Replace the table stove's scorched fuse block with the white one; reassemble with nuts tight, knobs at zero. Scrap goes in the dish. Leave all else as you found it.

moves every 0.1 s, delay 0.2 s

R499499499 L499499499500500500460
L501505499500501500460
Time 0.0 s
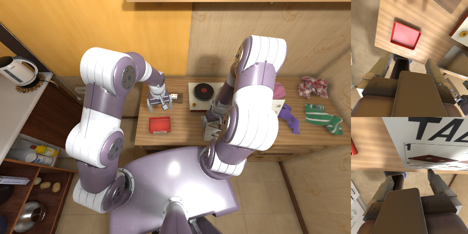C562 R553679336500600501597500524094e549555317 L480663348500600499597501524094e466554305

L504515499500502500460
L507529500500503500479
L510540501501505500500
L511546501501506499500
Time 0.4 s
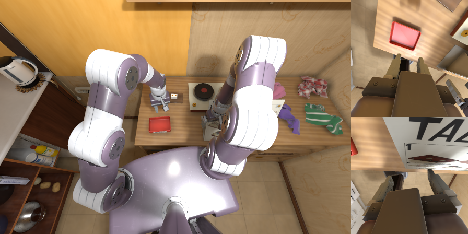C562 R553679336500600501597500524094e549555318 L482669349499600499598501522034e468559308

L512548501501506499500
L512549501501506499500
L512548501502506500500
L510544500501505500500
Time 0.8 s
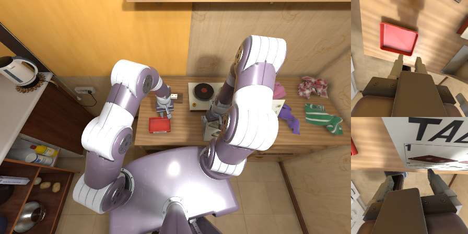C562 R553679336500600500597500524094e549555317 L487689350500600499599500513034e473573316

L508536500501504499500
L504525500
L501514499
L499505499
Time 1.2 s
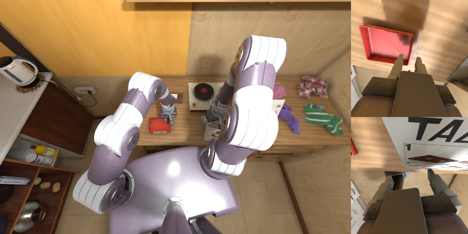C562 R553680336500600500597500524094e549555317 L490705350500600499600500507034e477587320

hold
hold
hold
hold
hold
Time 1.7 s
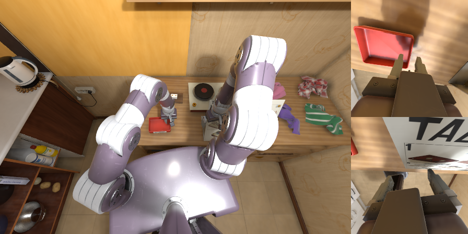C562 R553680336500600500597500524094e549555317 L490707350500600500600500508034e477588320

hold
hold
L499499498
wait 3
L500505499
L500512498
L499519498
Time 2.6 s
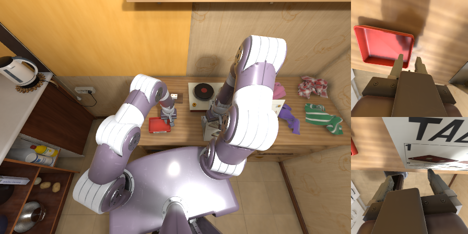C562 R553679336500600500597500524094e549555317 L490707350500600500600500508034e477588321

L499521498
L499517498
L500510499
L500504499
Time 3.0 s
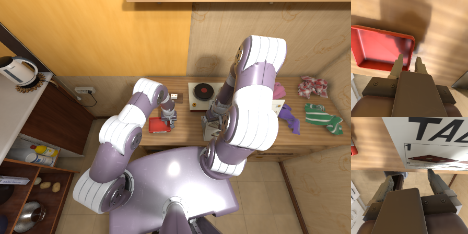C562 R553679336500600500597500524094e549555317 L490715350500600499600500508034e478596322

hold
hold
L499499499501500500466
hold
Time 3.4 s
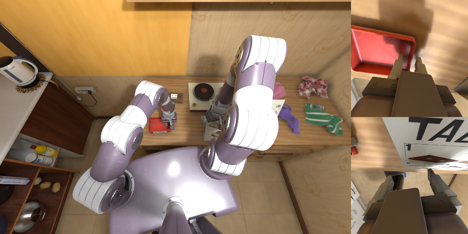C562 R553679336500600500597500524094e549555317 L490717350500600500600500508034e478597322

L499499499500500500500
hold
hold
hold
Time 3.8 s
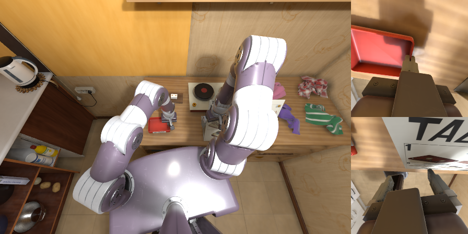C562 R553680336500600500597500524094e549555317 L490717350500600500600500508002e478597322

L494499499
L488499499
L481499499
L476499498
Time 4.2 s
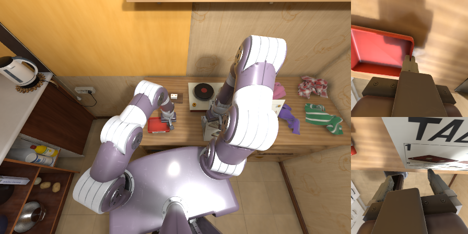C562 R553680336500600500597500524094e549555317 L488717350500600500600500508002e477596323

L473499499
L473499499
L473499499
L474499498
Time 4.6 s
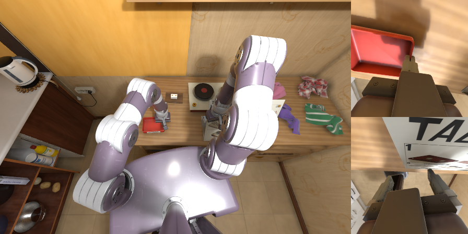C562 R553679336500600500597500524094e549555317 L478717350500600500600500508002e470595324

L479499498
L485499499500500500528
L492499499
L496499499
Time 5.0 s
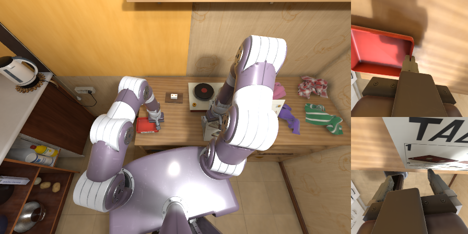C562 R553679336500600500597500524094e549555317 L469717349500600500600500508002e464594326

hold
hold
hold
R493498499500501500460 L500495499
R484497499500503500460 L500488499
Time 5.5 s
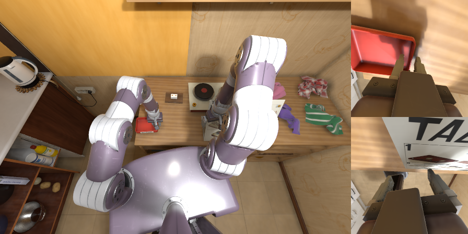C562 R553679336500600500597500524094e549555317 L468716349500600500600500508030e463594326

R471496499500505500474 L498478500
R460495499500506500500 L496470502500501500500
R452494499500507500500 L489465505500505500500
R449493500500508500500 L481464510500509500500
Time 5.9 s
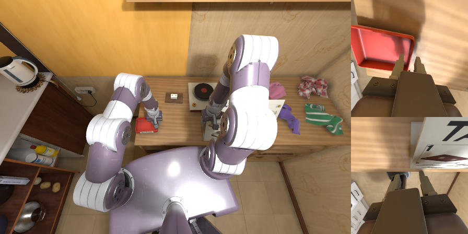C562 R543678336500600500598500518050e541554317 L468708350500600500600500507030e462587324

R451493505500509501500 L473464515500513501500
R455494512500509501500 L468465518499516501530
R461494523500509501500 L465464521499517501500
R467493533500509501500 L464464521500518501500
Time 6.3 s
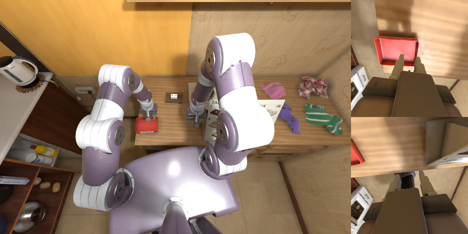C562 R523676339501600500600499506050e528553316 L458694356500600501599500489048e455576322

R471493541500509501500 L464463522500518501500
R475494544500508501500 L464464520500517501500
R479495547501508501500 L466466519500517500500
R483496548501508501500 L469469518500515500500
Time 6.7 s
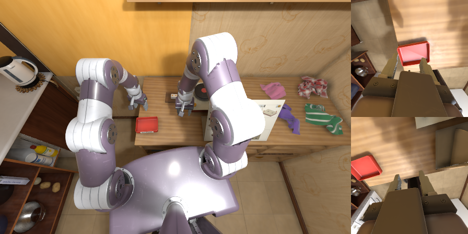C562 R511673354501600499600499493050e522556321 L444679365500600500594500465060e445569319

R487497549501509501500 L477477513500511501500
R489498550501509501500 L485485508500508501500
R491498548501508501500 L493492504
R492498545501507500500
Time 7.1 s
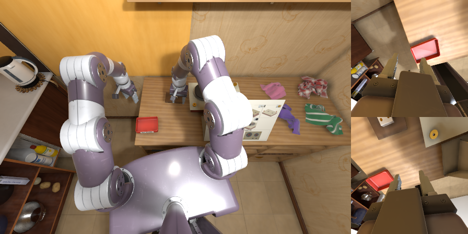C562 R505672375500600500598500481050e520564330 L434669371500600501586500449060e440567317

R494498533501506500500
R496498521501504500500
R498498510
hold
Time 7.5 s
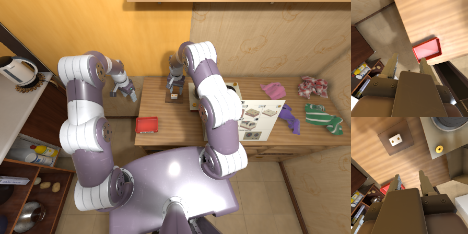C562 R502672389500600499596499472050e519572337 L433668371500600500585500448060e440567317

hold
hold
hold
hold
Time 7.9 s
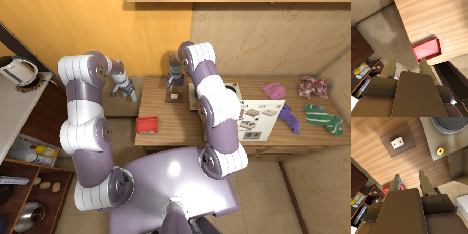C562 R502672390500600500596500472050e519573337 L433668371500600500585500448060e440567317

L501499499
R501499498
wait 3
B500496496
B501485485
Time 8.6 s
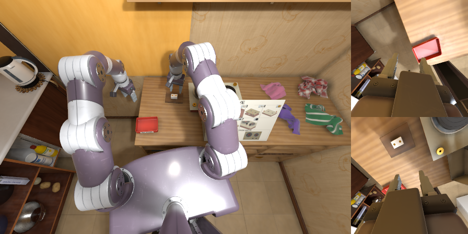C562 R502672390500600500596500472050e519572337 L433668371500600500585500448060e440567317

B503469470
B503455458
B503447450
L505499500 B503445447
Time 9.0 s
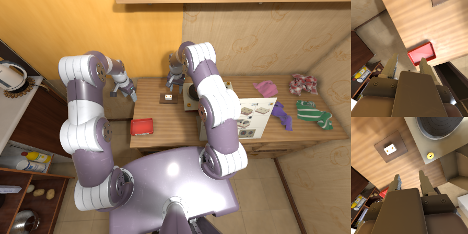C562 R504671391501600500596499472050e522572338 L435669372501600501585500448060e443567318

B503450451
B503460461
R495497496 B502476476
B501488490
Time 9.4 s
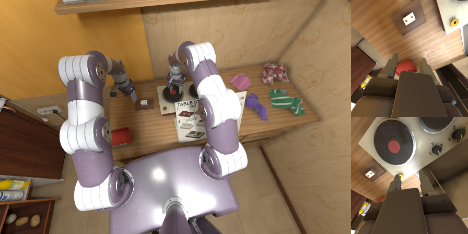C562 R501672389500600500596500472050e516572336 L432668370499600500585501448060e437567316

B501486499
B503474501
B504459500
B505448500
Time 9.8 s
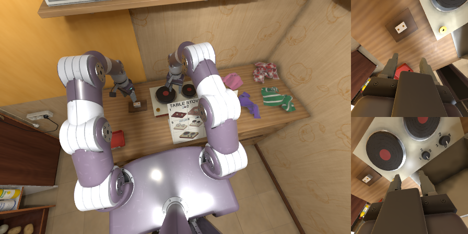C562 R503671391501600500596499472050e523572338 L435669372501600501585499448060e444567319

B506443500
B506444500
R496498498500500500500 B505452500
B504464500
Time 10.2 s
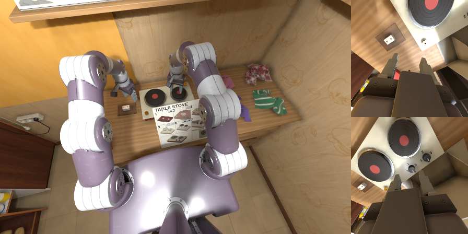C562 R501672390500600500596500472050e517572337 L433668371500600500585500448060e438567317

B503479500
hold
hold
hold
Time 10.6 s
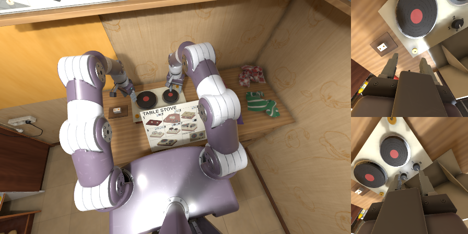C562 R501672390500600500596500472050e517572336 L432668371500600500585500448060e438567317

hold
hold
hold
hold
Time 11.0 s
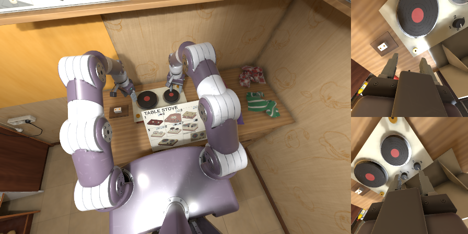C562 R502671390500600500596500472050e519572337 L433668371500600500585500448060e440567317

hold
hold
R500501499 L500501499
R501508499e500511501 L501508499e500511501
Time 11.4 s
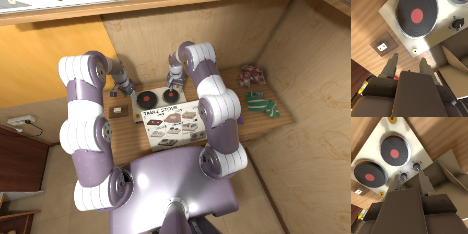C562 R502671390500600500596500472050e519572337 L433669371500600500585500448060e440567317

R501517499e500520501 L501517499e500520501
R500523499e500525501 L500523499e500525501
R500524499e499525502 L500524499e500525502
R500522499e500524501 L500522499e500524501
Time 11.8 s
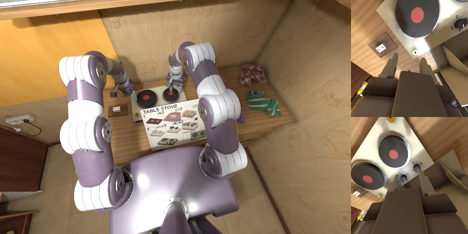C562 R502672390500600500596500472050e519573337 L433669371500600500585500448060e440568318

R500516499e500520500 L500516499e500520500
R500507499e500512500 L500507498e500511499
hold
hold
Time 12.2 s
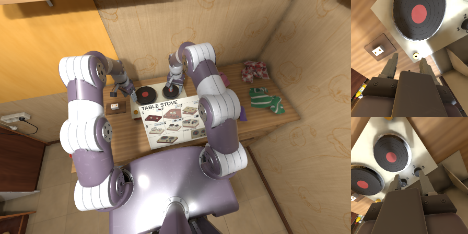C562 R502671390500600500596500472050e519572337 L433668371500600500585500448060e440567317

hold
hold
R501500498500494500500
R502501496500487500500
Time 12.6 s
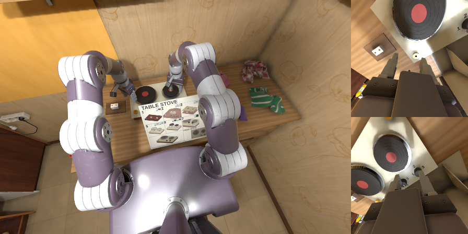C562 R502671390500600500596500472050e519572337 L433668371500600500585500448060e440567317

R502501494500476500500
R503502493500467500500
R503503492500460501500
R504504491500457501500
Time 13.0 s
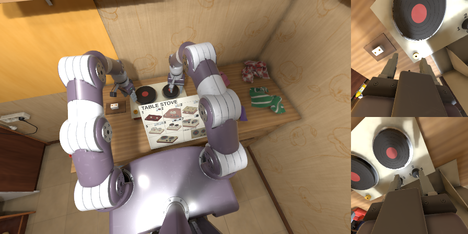C562 R503672389500600500600500504050e519572337 L433668371500600500585500448060e440567317

R504504491500456500500
R504503492500456500500
R504503491500456500500
R504503491500456500500
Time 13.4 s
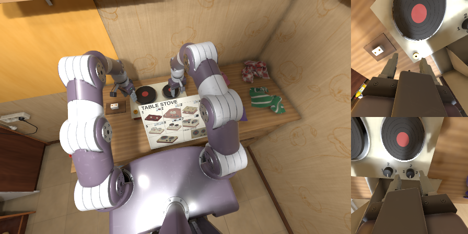C562 R504674385500600500578500562050e520571336 L433668371500600500585500448060e440567317

R503503491500456501500
R503503491500456501500
R504504492500458500500
R504505492501460500500
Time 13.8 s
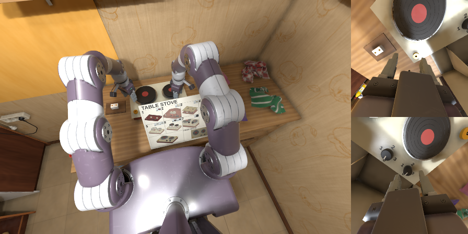C562 R505676382499600500525501597050e520570335 L433668371500600500585500448060e440567317

R503505494501469500500
R502505495500479500500
R501505496500489500500
R500504498500496500500
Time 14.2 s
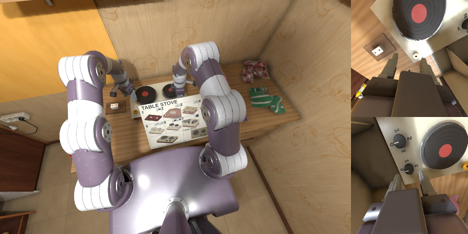C562 R507678380500600500480500598050e520570335 L433668371500600500585500448060e440567317

hold
hold
hold
hold
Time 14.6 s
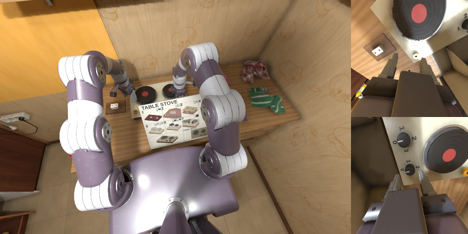C562 R507680380500600500476500597050e520571335 L433668371500600500585500448060e440567317

hold
R501506499
R501515500
R500523500
R500525500
R500520499
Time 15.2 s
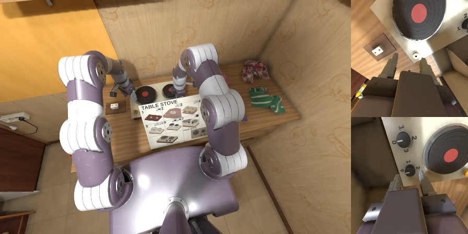C562 R507684380500600500476500597050e520575337 L433668371500600500585500448060e440567317

R500511499
R500504499
hold
hold
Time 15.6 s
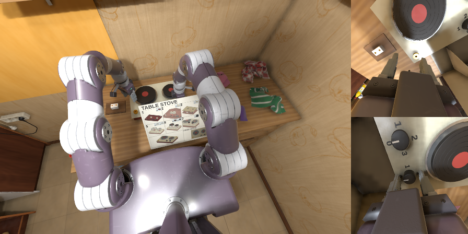C562 R507691380500600500476500597050e519579339 L433669371500600500585500448060e440567317

R500499499500500500460
R500499499500500500460
R500499499500500500465
hold
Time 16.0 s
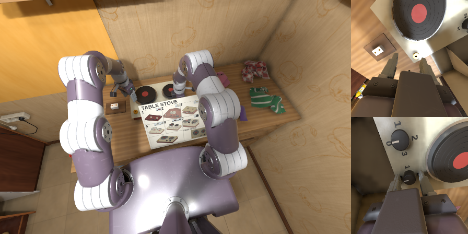C562 R507691380500600500476500597032e519579339 L433668371500600500585500448060e440567317

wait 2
R500495499
R501490500
R505485501
R512484503
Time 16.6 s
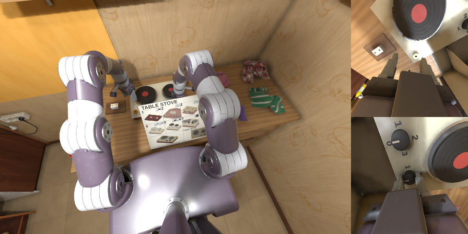C562 R507690380500600500476500597032e519578338 L433669371500600500585500448060e440567317

R524489507
R534496510
R542503513
R545507513
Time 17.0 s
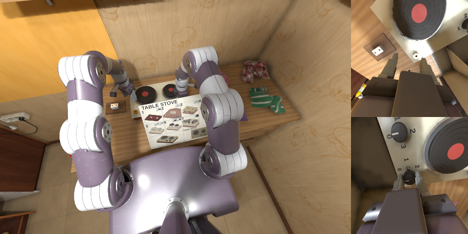C562 R514686382500600500476500597032e525576339 L433668371500600500585500448060e440567318

R541513511
R532518509 L500499499
R519526505
R509531502
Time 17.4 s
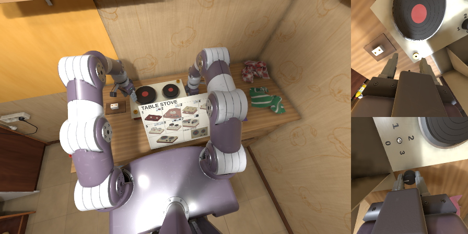C562 R531690388500600499476501597032e535581343 L433668371500600500585500448060e439567317

R503530499
R500524499
R499515498
R499507499501500500518
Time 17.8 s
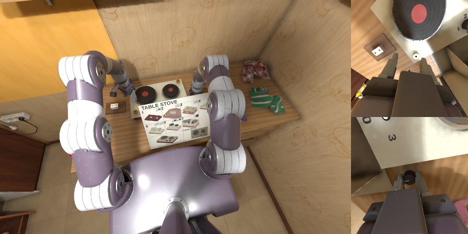C562 R535702389500600499476501597032e536591346 L433669371500600500585500448060e440567317

hold
hold
hold
hold
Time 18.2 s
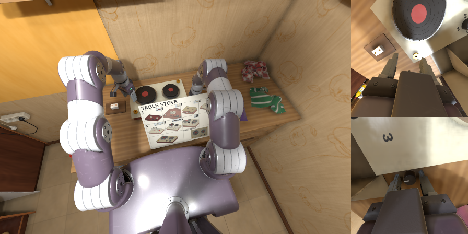C562 R535705389500600500476500597050e536592347 L433668371500600500585500448060e440567317

hold
R500494499
R500488499
R499478499
R498471498
R492468497
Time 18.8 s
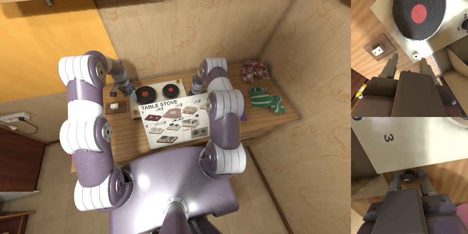C562 R535702389500600500476500597050e536589346 L433668371500600500585500448060e440567317

R484469495
R472472491
R461477488
R454480486
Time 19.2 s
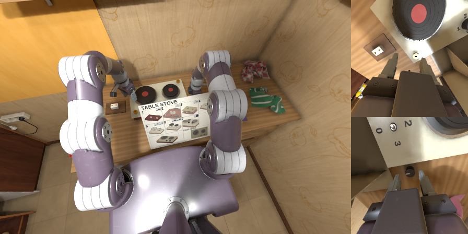C562 R530689388500600501476500597050e532578341 L433668371500600500585500448060e440567317

R452483485
R451487484
R450492484
R451496485
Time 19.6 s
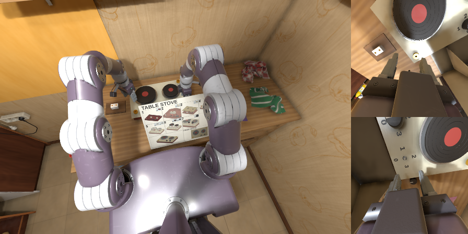C562 R511682382501600500476500597050e521572336 L433668371500600500585500448060e440567317

R453499486
R462503488
R473505491
R486505495
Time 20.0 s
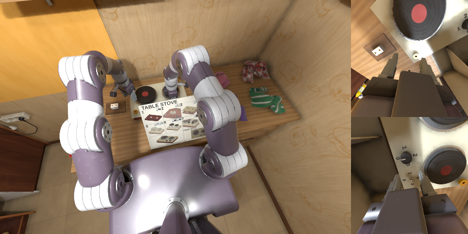C562 R491681377501600500476500597050e510573333 L433668371500600500585500448060e440567317

R495503498
hold
hold
hold
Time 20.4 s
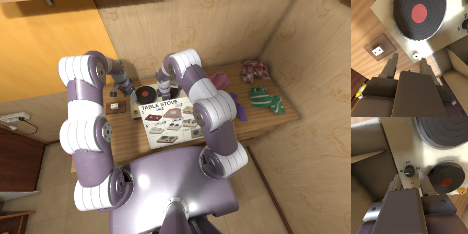C562 R486683375500600500476500597050e508575332 L433669371500600500585500448060e440567317

hold
hold
R501511499
R501521499
R501522498
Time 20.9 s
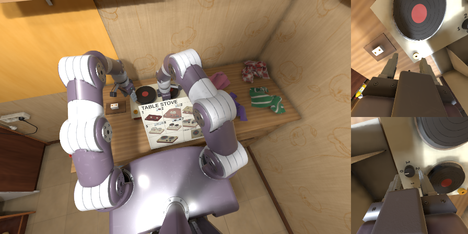C562 R486684375500600500476500597050e508576333 L433668371500600500585500448060e440567318

R500515499
R500507499
hold
hold
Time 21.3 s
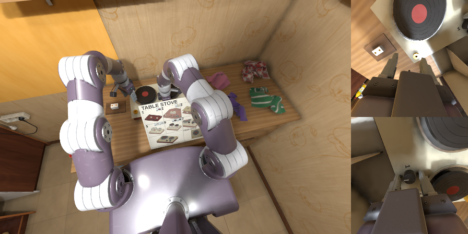C562 R486691375500600500476500597050e507581335 L433669371500600500585500448060e440567317

R500499499500500500460
R500499499500500500460
R501499499500500500467
hold
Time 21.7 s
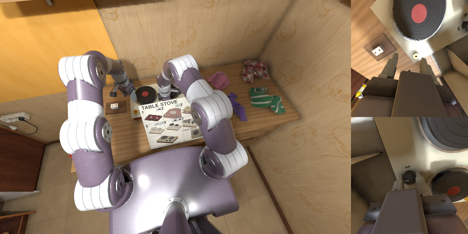C562 R486691375500600500476500597032e507581335 L433669371500600500585500448060e440567317

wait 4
R500495499
R501490499
R506484500
R513483502
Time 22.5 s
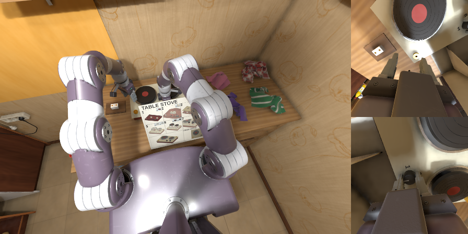C562 R486690375500600500476500597032e507580334 L433669371500600500585500448060e440567317

R525487506
R537494510
R545500512
R548502513
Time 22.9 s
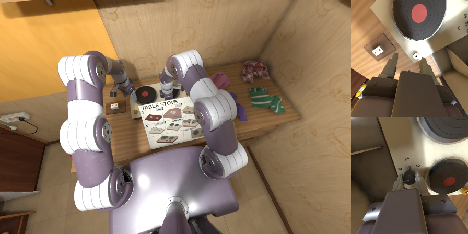C562 R493685377500600500476500597032e514575335 L433668371500600500585500448060e440567318

R549502513
R550503513
R551503513
R551503513
